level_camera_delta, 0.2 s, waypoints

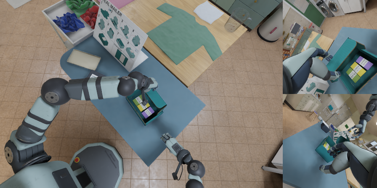R 174 810 16, -15 97 21, -55 -25 79, 45, tips 13 11 104, 17 69 105, 4 68 105, -10 69 102. L 77 704 266, -11 99 -6, -85 -13 -52, 46, tips 13 -10 104, 20 -69 105, 5 -69 105, -8 -34 56. Base. Camera 1814, 5 94 33, 100 -6 0

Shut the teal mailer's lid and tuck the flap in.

R503499509500500500499t500500500i500500500m500501500r500500500 L532499511499500501501t500500500i500500500m500500500r501500500 B500500500
